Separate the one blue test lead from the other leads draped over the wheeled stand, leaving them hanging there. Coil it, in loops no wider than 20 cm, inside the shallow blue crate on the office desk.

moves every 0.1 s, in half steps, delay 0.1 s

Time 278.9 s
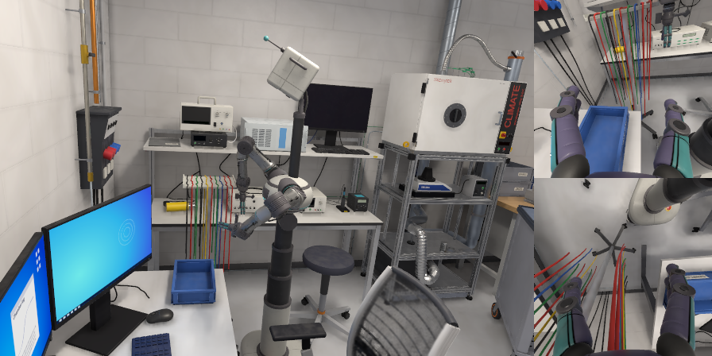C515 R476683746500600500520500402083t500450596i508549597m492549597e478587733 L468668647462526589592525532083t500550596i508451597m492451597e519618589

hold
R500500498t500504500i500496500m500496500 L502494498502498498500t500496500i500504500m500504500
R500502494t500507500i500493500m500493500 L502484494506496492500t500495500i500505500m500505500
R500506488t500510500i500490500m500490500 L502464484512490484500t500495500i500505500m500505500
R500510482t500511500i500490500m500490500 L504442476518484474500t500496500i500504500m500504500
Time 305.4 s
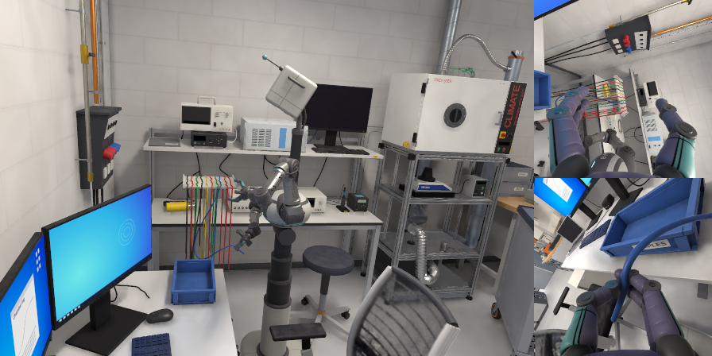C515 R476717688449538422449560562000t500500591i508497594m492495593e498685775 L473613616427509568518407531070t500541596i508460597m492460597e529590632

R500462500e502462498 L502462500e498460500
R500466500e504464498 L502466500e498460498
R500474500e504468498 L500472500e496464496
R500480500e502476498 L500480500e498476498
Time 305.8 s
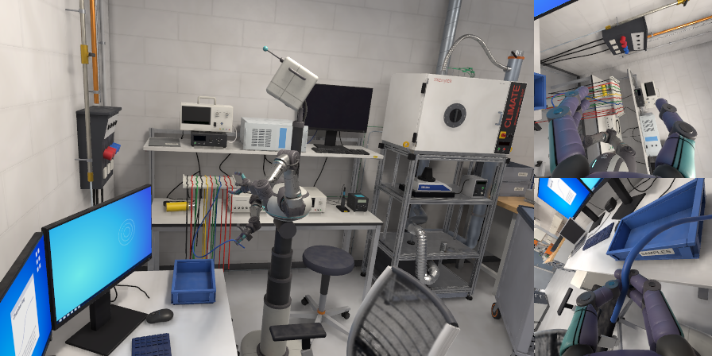C515 R475709688449538422449560562000t500500591i508497594m492495593e498676775 L473605616427509568518407531070t500541596i508460597m492460597e528581632

R502486500e500488500 L500488500e500488500
Re500496500 Le500496500
hold
hold
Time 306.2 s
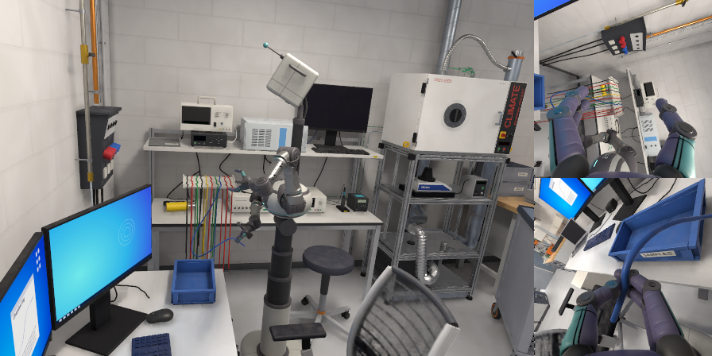C515 R476707688449538422449560562000t500500591i508497594m492495593e498673774 L473603616427509568518407531070t500541596i508460597m492460597e528577631

hold
hold
hold
hold
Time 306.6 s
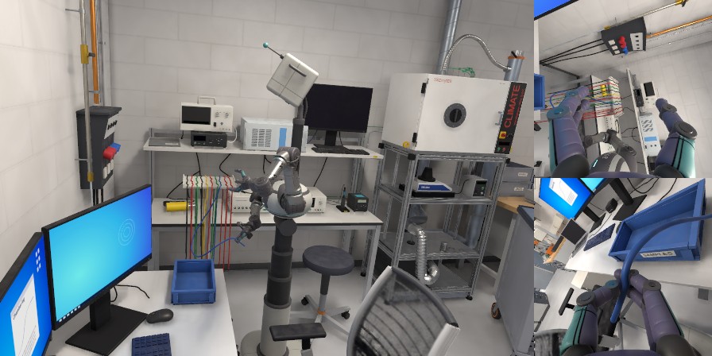C515 R476707688449538422449560562000t500500591i508497594m492495593e498673774 L473603616427509568518407531070t500541596i508460597m492460597e528577631

hold
hold
hold
hold
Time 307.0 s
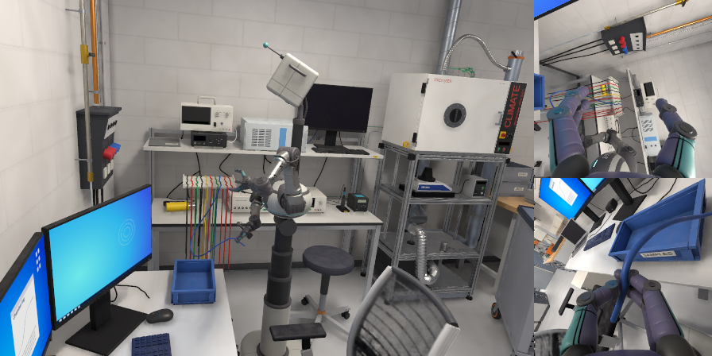C515 R476707688449538422449560562000t500500591i508497594m492495593e498673774 L473603616427509568518407531070t500541596i508460597m492460597e528577631

hold
hold
hold
hold
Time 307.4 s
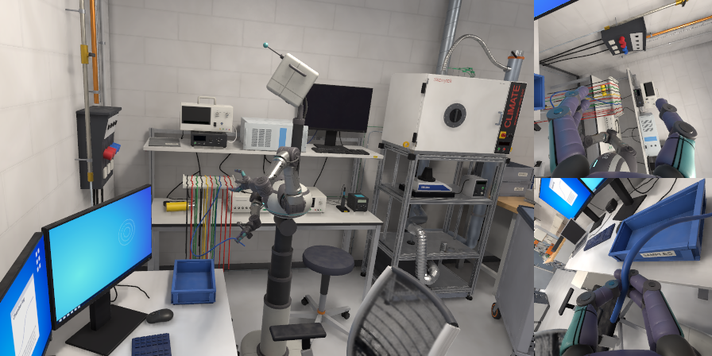C515 R476707688449538422449560562000t500500591i508497594m492495593e498673774 L473603616427509568518407531070t500541596i508460597m492460597e528577631

hold
R500500500496504496500
R500500500492506488500
R500498500484512476500
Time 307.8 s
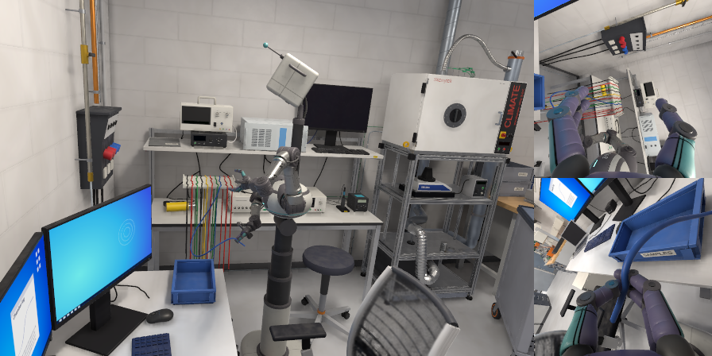C515 R476707688449537423452562562000t500500591i508497594m492495593e499673774 L473603616427509568518407531070t500541596i508460597m492460597e528577631

R500498500476518464500
R500500500468522452500m500478481
R500498500462528444500i500476480
R500498500460530440500
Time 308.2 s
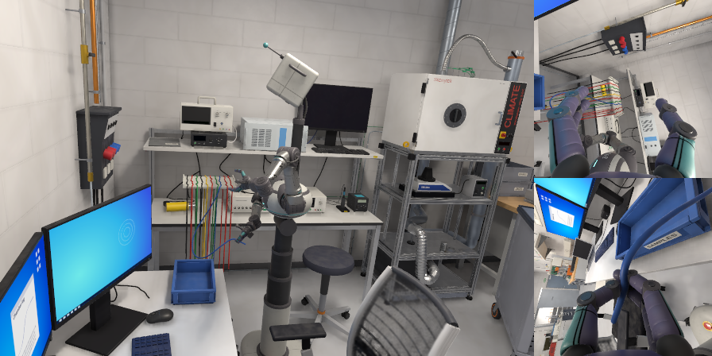C515 R476707688449537422483584551000t500502590i508495593m492493592e501674775 L473603616427509568518407531070t500541596i508460597m492460597e528577631

R500500500460528440500t500523476m500480483
R500500500466526448500t500523477
R500498502472520458500t500522479m500481484
R500498500480514472500t500520482i500479482m500481484
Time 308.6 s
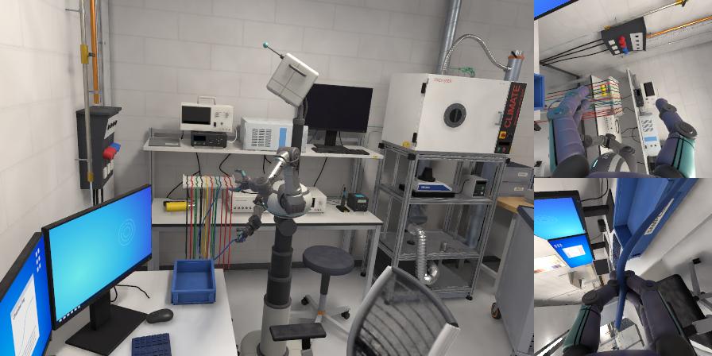C515 R475707688449537423530592525000t500507587i508491591m492490590e506676775 L473603616427509568518407531070t500541596i508460597m492460597e528577631

R500500500490508484500t500516489i500483487m500485488
R500500500496504492500t500516489i500485488
Rt500517487
Rt500518482i500484485m500485486
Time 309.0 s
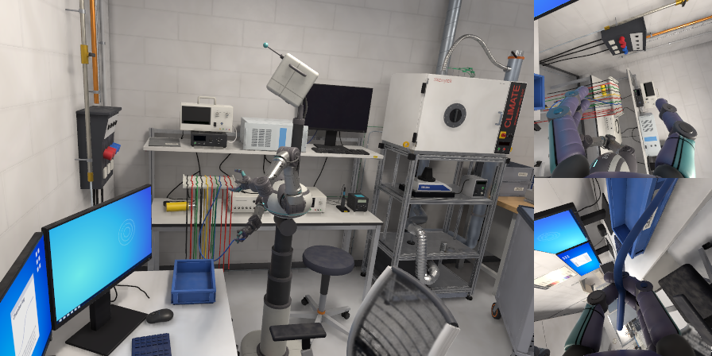C515 R475707688449538423541590516000t500510588i508488590m492487589e507677775 L473603616427509568518407531070t500541596i508460597m492460597e528577631

Rt500519481
Rt500519480
hold
Rt500517483
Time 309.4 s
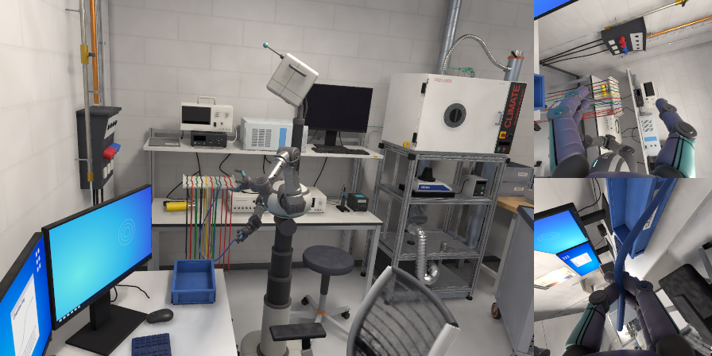C515 R476707688449538423541590516000t500511587i508488590m492487589e507677775 L473603616427509568518407531070t500541596i508460597m492460597e528577631

hold
L500498502
R500494500t500517482 L500494502
R500488500e504490500 L500488500e500490498
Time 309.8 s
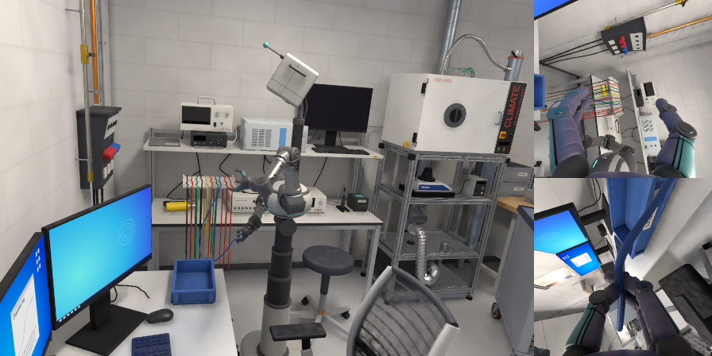C515 R475706688449538423541590516000t500511588i508488590m492487589e507677775 L473603616427509568518407531070t500541596i508460597m492460597e528577632

R500482500t500517481m500485487e506482500 L500482500e498480498
R500476500t500517482e504476500 L500478500e498474498
R500470500t500516484e502470500 L500470500e500470498
R500464500e500462500 L500462500e500464498
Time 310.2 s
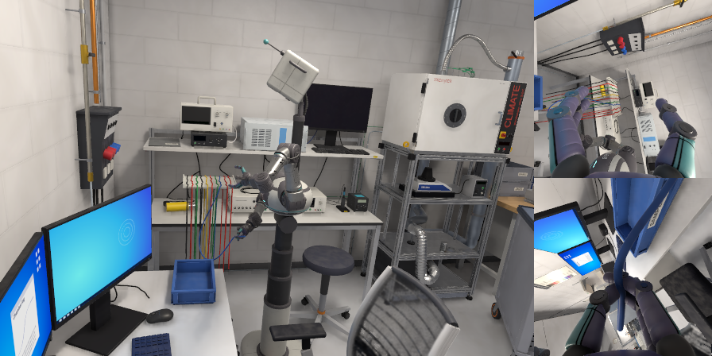C515 R475701688449538423541590516000t500512587i508487589m492487589e508672775 L473597616427509568518407531070t500541596i508460597m492460597e528571631

R502458500m500485486e500458500 L502458500e500460500
R502452500t500517483e498456502 L502452500e500458502
R500446500t500517482e494454504 L500446500e502458502
R500454500e496456502 L500452500e502458500
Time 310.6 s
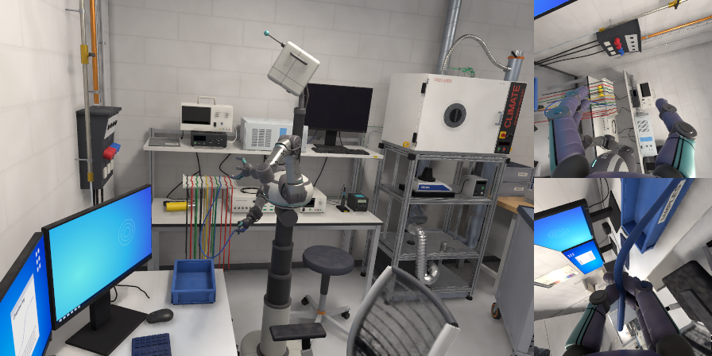C515 R476690688449538423541590516000t500512588i508487589m492486589e507662775 L473587616427509568518407531070t500541596i508460597m492460597e528562632

R500458500e500458500 L500458500e500458498
R500456500t500516483e500458502 L500456500e500458500
R500458500e500460500 L500460500e500460498
R500460500e500460500 L500462500e500460498
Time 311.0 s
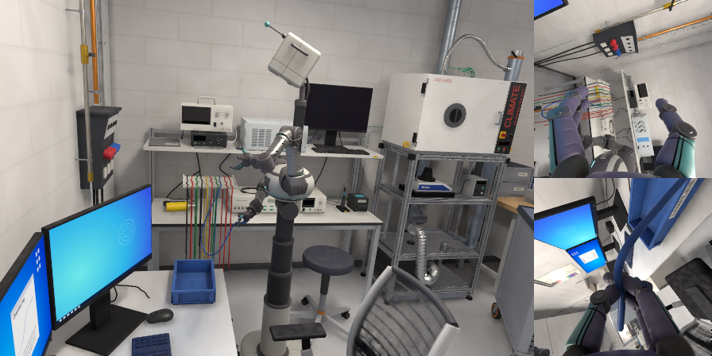C515 R476681688449538423541590516000t500512587i508487589m492486589e507653775 L473578616427509568518407531070t500541596i508460597m492460597e529553632

R500458500e500458500 L500458500e500460500
R500460500e502460500 L500460500e498460500
R500460500t500516482i500485486e500460500 L502460500e500460500
R500460500m500486487e500460500 L502460500e500460500
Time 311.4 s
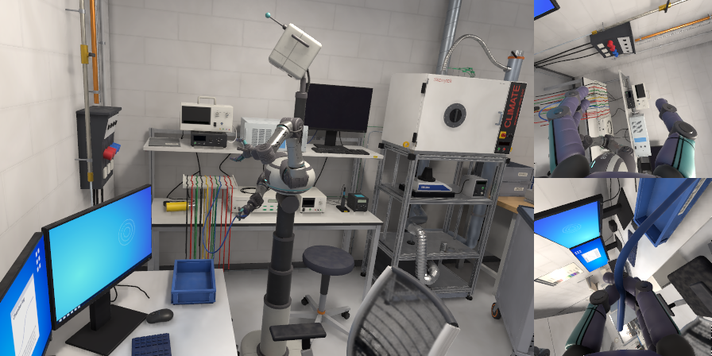C515 R476673688449538423541590516000t500512587i508487589m492486589e507646775 L473570616427509568518407531070t500541596i508460597m492460597e528546632

R500456500t500515484e500458502 L500456500e500460500
R500458500e500458502 L500458500e500460500
R500460500e500460500 L500460500e500460498
R500462500e502460500 L500462500e500460498
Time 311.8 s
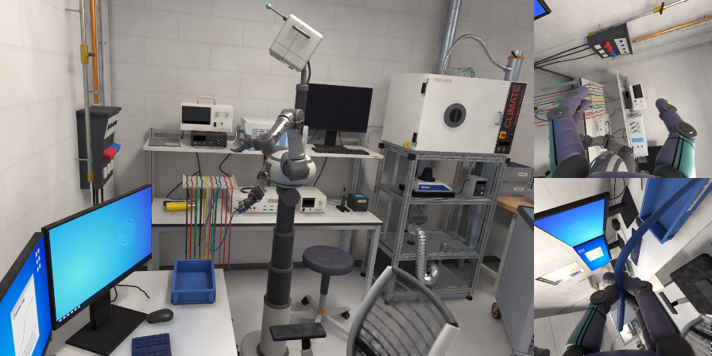C515 R475663688449538423541590516000t500512587i508487589m492486589e507635775 L473559616427509568518407531070t500541596i508460597m492460597e529535632

R500458500e500458500 L500458500e500460500
R500458500t500516483e500458502 L500458500e500460500
R500460502e500460500 L500460500e500460500
R500462500t500515484e502460500 L500462500e500460500
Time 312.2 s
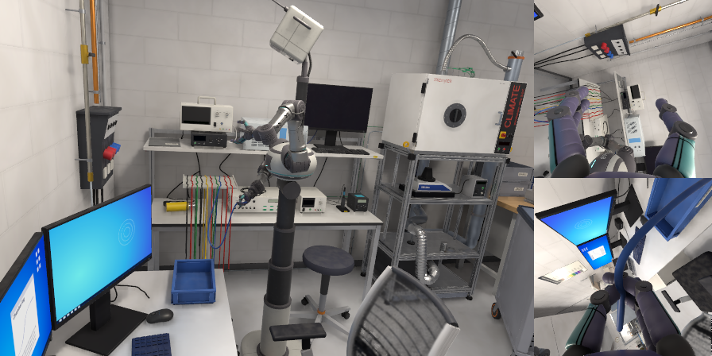C515 R475655688449538423541590516000t500513586i508487589m492486589e507628775 L473552616427509568518407531070t500541596i508460597m492460597e529528632

R500458500e500458500 L502458500e500460500
R500458500e500458500 L502458500e500460500
R502458500e500458500 L500458502e500460500
R502460500e502460500 L500460502e498460500
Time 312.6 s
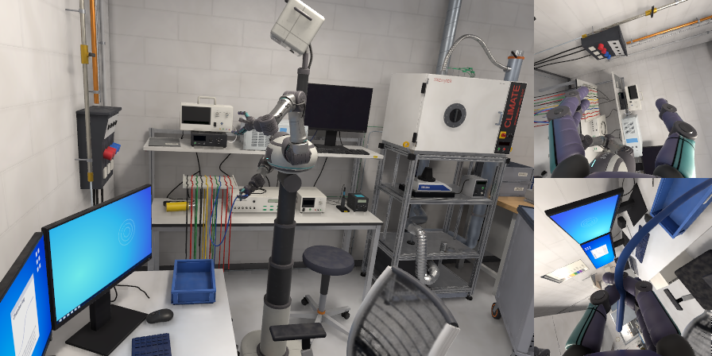C515 R475646688449538423541590516000t500513587i508487589m492486588e507619775 L473543616427509568518407531070t500541596i508460597m492460597e529519632

R500460500e500460500 L500460500e500460500
R500458500e498460500 L500458500e500460498
R500458500e500458500 L500458500e500460500
R500460500e502460500 L500460500e500460498
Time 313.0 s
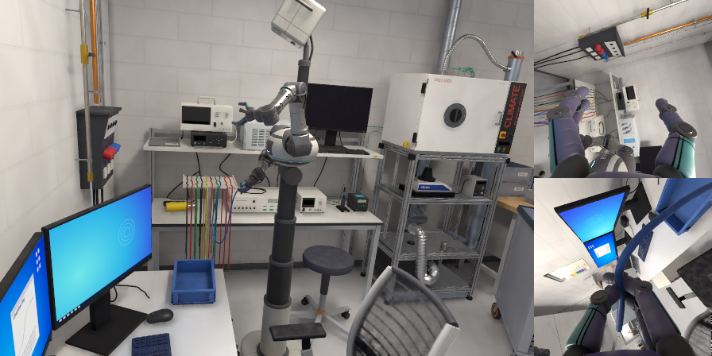C515 R476637688449538423541590516000t500513586i508487589m492485588e507610775 L473534616427509568518407531070t500541596i508460597m492460597e529510632

R500458500e500460500 L500460500e500460498
R500460500e500460500 L502460500e500460500
R500462500e500460500 L502460500e498460500
R500460500e500458500 L500460500e498460500
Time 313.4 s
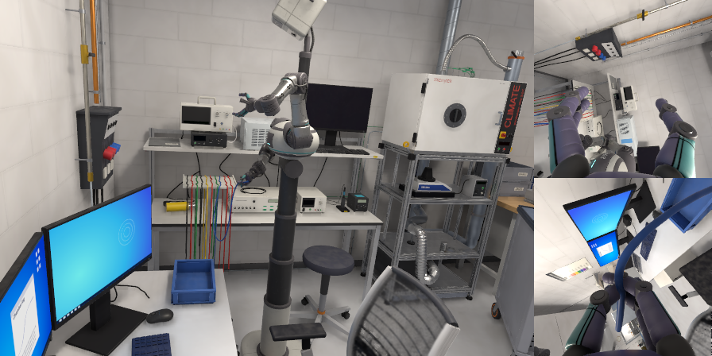C515 R475627688449538423541590516000t500513586i508487589m492485588e507599775 L473524616427509568518407531070t500541596i508460597m492460597e529499632

R500456500e500458502 L500458500e500460500
R500458500e500458502 L500458500e500460500
R500462500e502460500 L500460500e500460498
R500464500e504460500 L500464500e498460498
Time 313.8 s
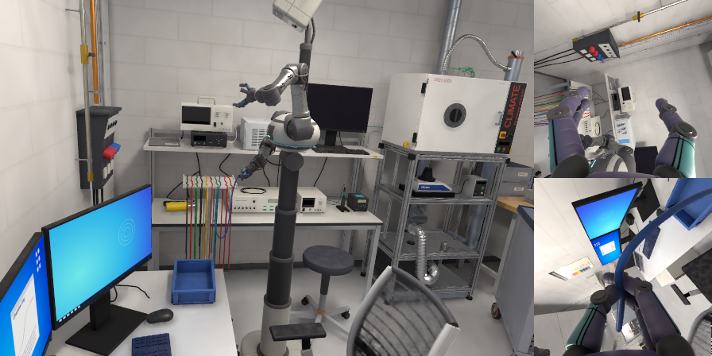C515 R475618688449538423541590516000t500513586i508487589m492485588e507590775 L473515616427509568518407531070t500541596i508460597m492460597e528490632

R500470500e506464498 L500472500e496462496
R500478502e504472498 L500478500e498472498
R502486500e500484500 L500484500e500484500
R502492500e500492500 Le500494500
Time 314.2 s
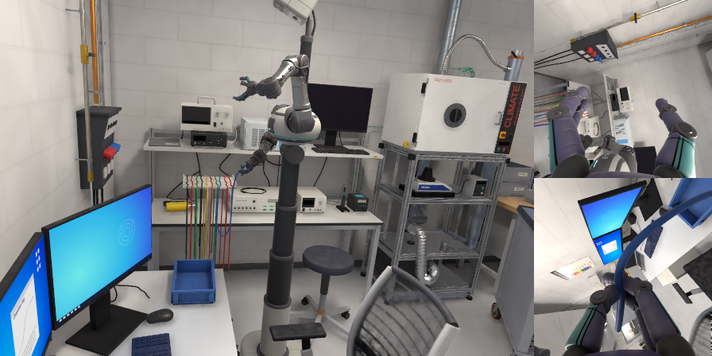C515 R475613688449538423541590516000t500513586i508487589m492485588e508584775 L473510616427509568518407531070t500541596i508460597m492460597e528484631

hold
hold
hold
hold
